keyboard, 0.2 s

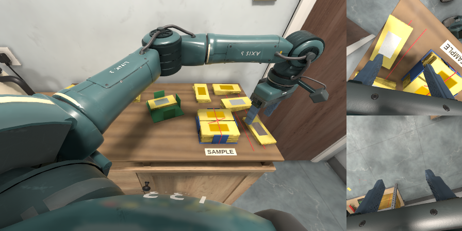R 455 239 -128, 1 100 1, 9 -1 100, 76. L 274 329 327, -1 100 0, -90 -1 -44, 76. Base. Head 35 45. Camera 1279, 0 71 71, 100 0 0

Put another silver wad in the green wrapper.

L> d33 f7 s21 e10
